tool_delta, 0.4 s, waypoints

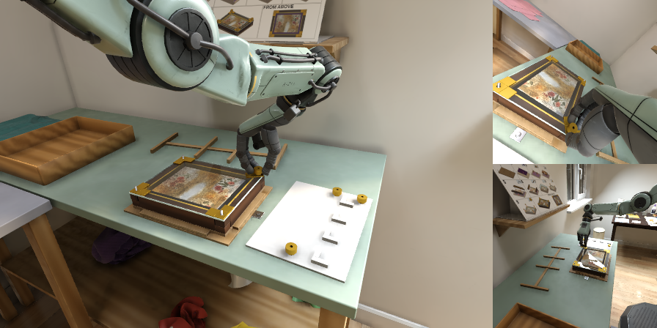R 18 340 637, 0 100 0, -86 0 50, 16, tips 19 37 148, 31 73 149, 7 72 149, -14 51 67. Base. Camera 411, -2 46 89, 100 3 0

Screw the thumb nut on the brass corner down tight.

R500500495500500501511t500496501i499506501m501508501r500497511 B500500500
